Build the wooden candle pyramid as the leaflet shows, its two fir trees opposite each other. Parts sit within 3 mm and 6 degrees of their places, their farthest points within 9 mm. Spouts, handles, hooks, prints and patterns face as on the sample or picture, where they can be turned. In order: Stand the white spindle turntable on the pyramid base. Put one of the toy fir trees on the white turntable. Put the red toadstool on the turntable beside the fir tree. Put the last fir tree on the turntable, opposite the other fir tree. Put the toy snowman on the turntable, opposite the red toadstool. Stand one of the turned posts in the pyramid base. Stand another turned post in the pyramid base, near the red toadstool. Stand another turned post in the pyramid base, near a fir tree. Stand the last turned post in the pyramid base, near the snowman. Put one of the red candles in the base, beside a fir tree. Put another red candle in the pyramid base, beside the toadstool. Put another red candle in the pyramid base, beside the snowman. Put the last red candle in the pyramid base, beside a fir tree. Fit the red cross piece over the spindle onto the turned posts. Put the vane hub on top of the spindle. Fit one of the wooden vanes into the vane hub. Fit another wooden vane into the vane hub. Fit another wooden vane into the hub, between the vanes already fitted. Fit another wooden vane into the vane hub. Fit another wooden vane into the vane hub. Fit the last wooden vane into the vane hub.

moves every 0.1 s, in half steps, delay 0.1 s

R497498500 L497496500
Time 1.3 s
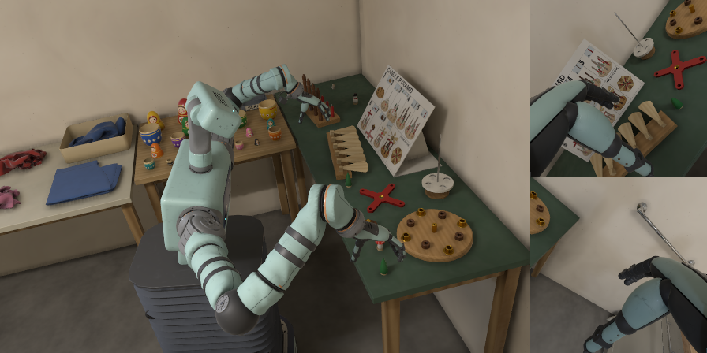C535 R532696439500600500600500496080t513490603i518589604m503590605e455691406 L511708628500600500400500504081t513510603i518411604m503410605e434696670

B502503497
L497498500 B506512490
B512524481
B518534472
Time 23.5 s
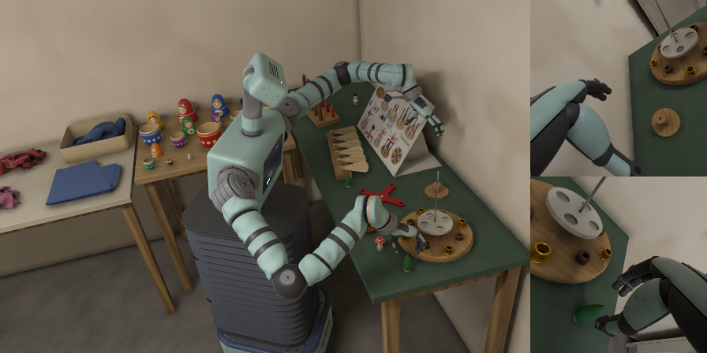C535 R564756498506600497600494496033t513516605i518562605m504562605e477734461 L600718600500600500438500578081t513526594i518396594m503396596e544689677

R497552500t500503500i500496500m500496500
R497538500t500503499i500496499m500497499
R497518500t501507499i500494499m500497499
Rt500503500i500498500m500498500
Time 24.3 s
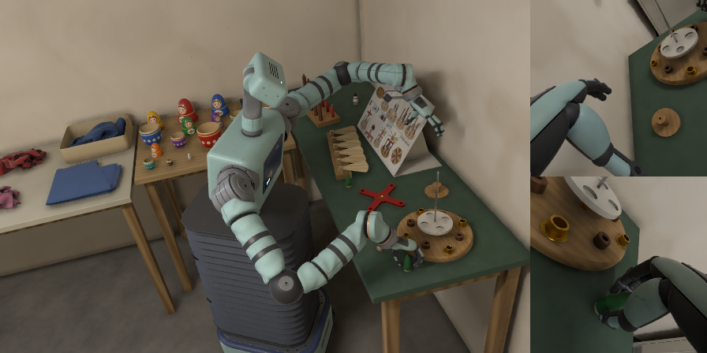C535 R564767498506600497600494496024t513521605i518557605m504559605e475738462 L600718600500600500438500578081t513526594i518396594m503396596e544689677

Rt500505500i500494500m500496501
Rt500504500i500495500m500496500
Rt500502500i500495500m500495500
Rt500499500i500500499m500494500
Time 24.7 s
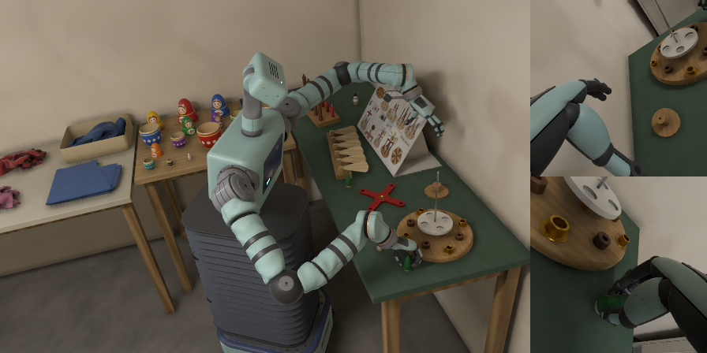C535 R564767498506600497600494496015t513524605i518552606m504553606e475738462 L600718600500600500438500578081t513526594i518396594m503396596e544689677

Rt500505499i500497499m500499500
Rt501510497i500495498m500500499
Rt501514496i500493498m500500498
Ri499492498m500498498
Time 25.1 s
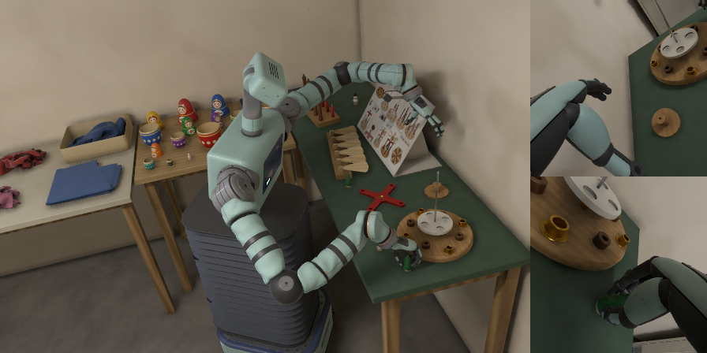C535 R564767498506600497600494496013t513526604i518552605m503553606e475738462 L600718600500600500438500578081t513526594i518396594m503396596e544689677

Rt501510497m500496498
Rm500496499
hold
hold
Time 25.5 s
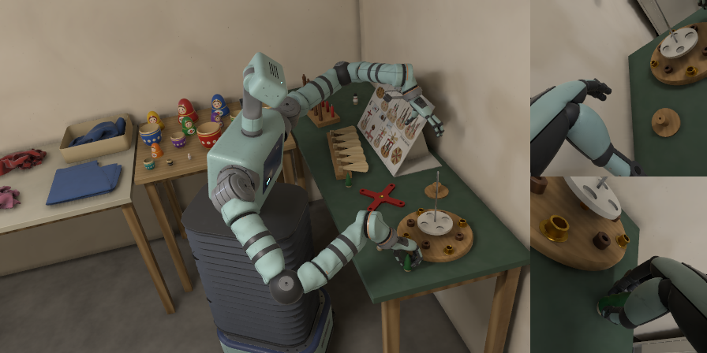C535 R564767498506600497600494496012t513527604i517551606m503552605e475738462 L600718600500600500438500578081t513526594i518396594m503396596e544689677

R498484501
R498472507
R499462524500498500500
R501456546
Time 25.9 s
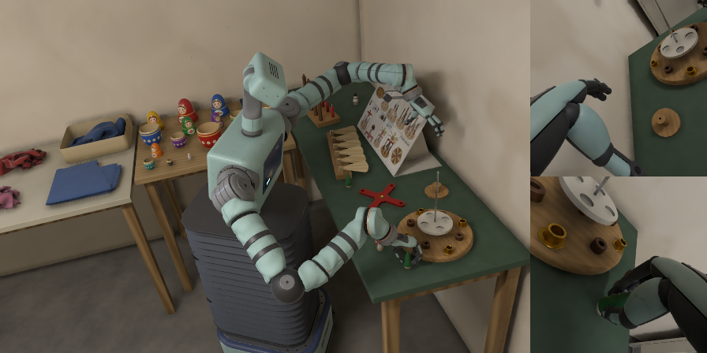C535 R564762500506600497600494496012t513526604i517551606m503552605e477736462 L600718600500600500438500578081t513526594i518396594m503396596e544689677

R507450567500494500500
R511448579500488500500
R515452587500486500500
R520456587500484500500
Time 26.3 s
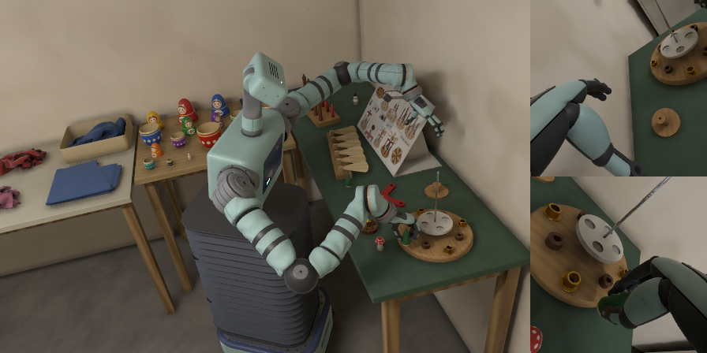C535 R567752517506600497600494503012t513526604i517551606m503552605e489733468 L600718600500600500438500578081t513526594i518396594m503396596e544689677

R528462586500482500500
R538468583502484499500
R553476573502488499500
R564486558502490499500
